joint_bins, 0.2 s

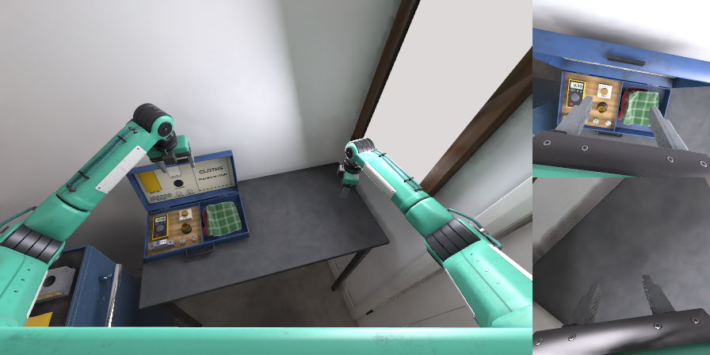R joints 45 27 -45 61 46 -86 123, 693 -310 108, 0 0 -100, -97 24 0, 60. L joints 46 38 -41 96 48 -100 51, 648 291 285, 19 4 -98, 26 -96 1, 81. Torso joints 842. Base. Head 0 49. Camera 133 1 830, 65 0 -76, 0 -100 0

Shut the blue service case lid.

128 128 128 129 128 128 129 138 136 123 127 108 126 134 116 187 128 128 128 128 128 128
